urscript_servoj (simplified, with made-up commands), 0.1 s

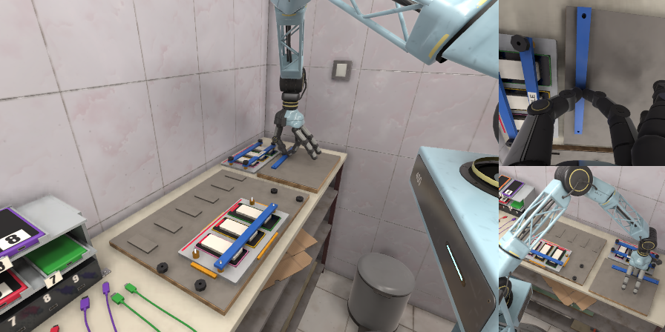R joints 25 56 -37 94 45 45 105, 520 -548 48, 0 0 -100, -99 12 0, 0, tips 0 -11 176, 30 122 159, 0 9 178, -30 122 159. Torso joints 480. Camera 309 418 447, 33 -84 -43, -93 -37 1
servoj([0.4325, 0.9837, -0.6442, 1.6454, 0.7803, 0.7868, 1.8267])
rq_move(255)
set_thumb([0.000, -0.011, 0.176])
set_index([0.030, 0.122, 0.159])
set_middle([0.000, 0.009, 0.178])
set_ring([-0.030, 0.122, 0.159])
set_torso([0.480])

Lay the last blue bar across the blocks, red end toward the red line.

servoj([0.4327, 0.9845, -0.6437, 1.6450, 0.7804, 0.7865, 1.8269])
set_thumb([0.000, 0.003, 0.169])
set_index([0.030, 0.114, 0.165])
set_middle([0.000, -0.014, 0.166])
set_ring([-0.030, 0.114, 0.165])
